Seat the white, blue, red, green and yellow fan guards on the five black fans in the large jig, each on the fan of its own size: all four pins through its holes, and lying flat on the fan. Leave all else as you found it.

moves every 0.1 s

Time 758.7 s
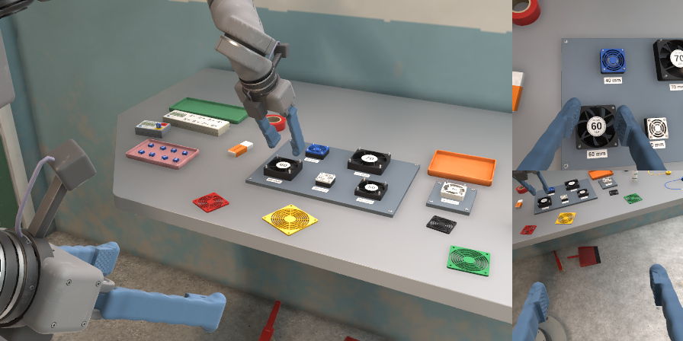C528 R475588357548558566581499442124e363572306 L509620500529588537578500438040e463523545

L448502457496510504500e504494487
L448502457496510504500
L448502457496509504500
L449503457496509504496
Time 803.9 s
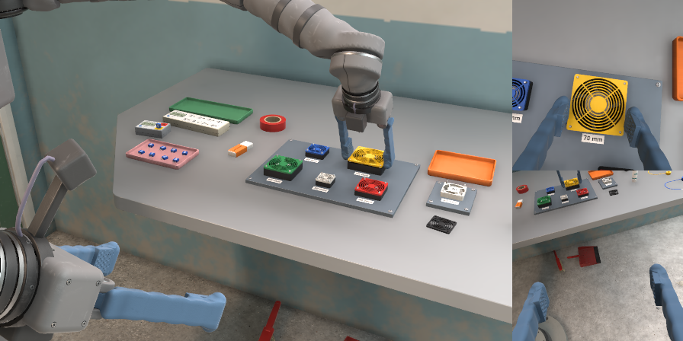C528 R475588357548558566581499442124e363572306 L551627502521590539588500453068e472540520

hold
L500502500
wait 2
L500501500500500500510
hold
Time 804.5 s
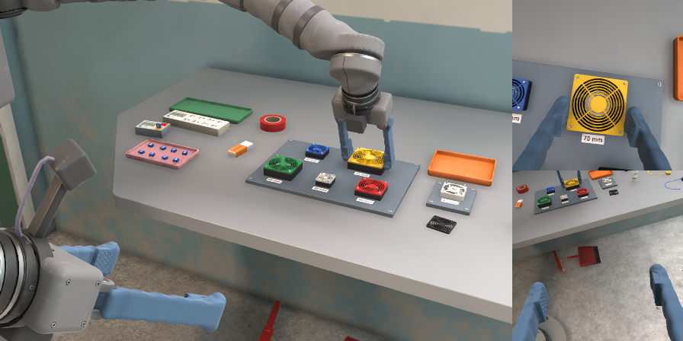C528 R475588357548558566581499442124e363572306 L551627502521590539588500453068e472540520

hold
hold
hold
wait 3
L500489500
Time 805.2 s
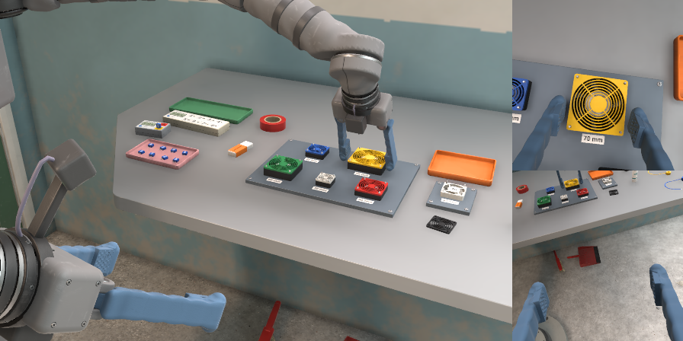C528 R475588357548558566581499442124e363572306 L551627502521590539588500453079e472540520

L499476499
L496459493
L493449487
L489447480
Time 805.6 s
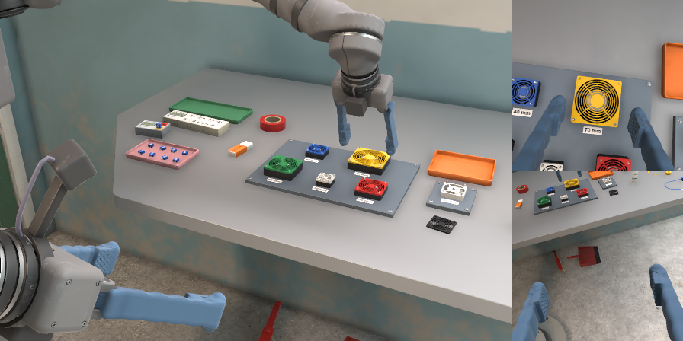C528 R475588357548558566581499442124e363572306 L550616500521590539588499453079e471533521

L487451477e495465492
L489461480
L492472485
L495485491
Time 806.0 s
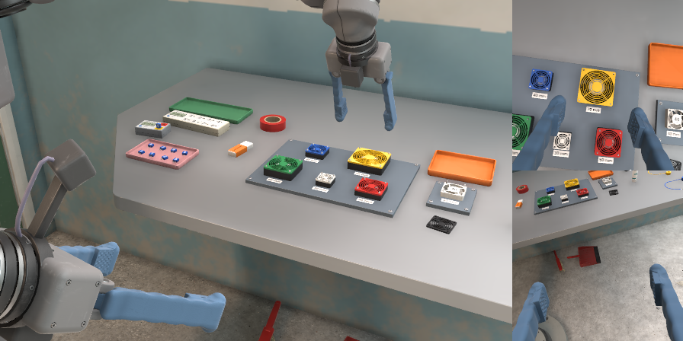C528 R475588357548558566581499442124e363572306 L547602493521590539588499453079e470522519

hold
L499498499
hold
hold
